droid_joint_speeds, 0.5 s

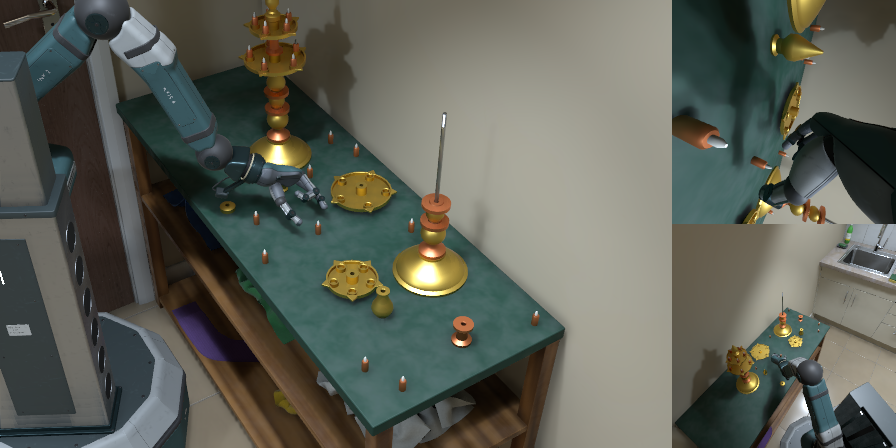R joints 93 38 118 -38 -70, -1 -608 48, -60 -58 -55, 71 -70 -4, 41, tips 15 8 124, 15 85 125, 6 43 74. Torso joints 485. Base. Camera -1465 -599 1253, 76 -3 -65, -4 -100 0

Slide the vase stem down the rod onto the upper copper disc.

[-0.08, -0.32, 0.11, 0.50, 0.63, 0.58, 0.000, 0.000, 0.000, 0.000, 0.000, 0.000, 0.000, 0.000, 0.000, 0.000, 0.000, 0.000, 0.000]
